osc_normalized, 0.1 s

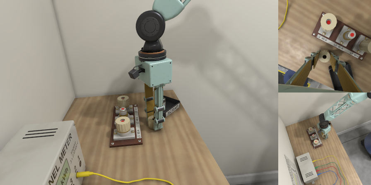R 908 -196 33, 0 0 -100, 32 -95 0, 48. Camera 985 364 421, -4 -90 -43, -100 8 -6

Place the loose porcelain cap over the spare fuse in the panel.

[0.000, 0.000, 0.044, 0.000, 0.001, 0.058, 0.60]
